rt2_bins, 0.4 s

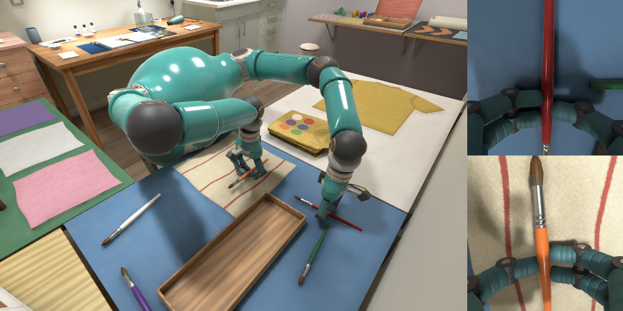R 368 -33 17, 1 1 -100, -100 1 -1, 8, tips 0 -14 129, 12 11 130, -12 11 130. L 615 13 -1, 0 0 -100, 9 -100 0, 7, tips 0 14 129, 12 -10 130, -12 -10 130. Base. Camera 751 -491 576, -54 56 -63, 72 69 -1

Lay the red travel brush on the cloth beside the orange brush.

0 129 132 120 128 128 128 242 128 125 130 128 130 129 128 130 129 128 128 132 128 128 128 255 128 128 128 128 128 128 128 128 128 128 128 128
